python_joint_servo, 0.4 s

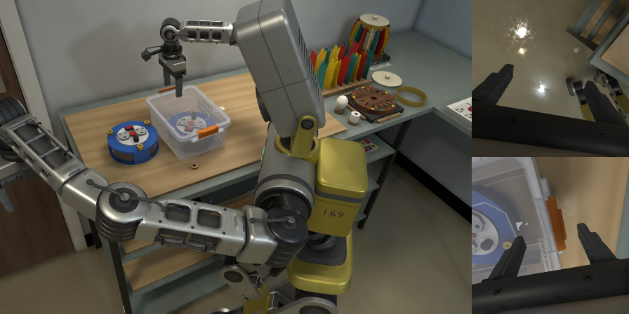R joints 122 63 -122 79 -75 90 -32, 469 -433 950, 0 1 -100, 71 -71 -1, 74. L joints 104 17 -83 42 90 -106 -7, 591 189 1032, 1 0 -100, -54 -84 -1, 100. Torso joints 332. Base. Camera 90 708 1705, 9 -74 -66, -98 -18 7
right.servo_j([2.123, 1.093, -2.131, 1.381, -1.311, 1.562, -0.567])
right.gripper.move(0.074)
left.servo_j([1.809, 0.296, -1.456, 0.729, 1.579, -1.853, -0.122])
left.gripper.move(0.100)
torso.move(0.332)
base.move(0.000, 0.000, 0.000)

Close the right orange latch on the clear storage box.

right.servo_j([2.118, 1.098, -2.134, 1.390, -1.320, 1.549, -0.566])
right.gripper.move(0.005)
left.servo_j([1.810, 0.291, -1.456, 0.721, 1.579, -1.854, -0.125])
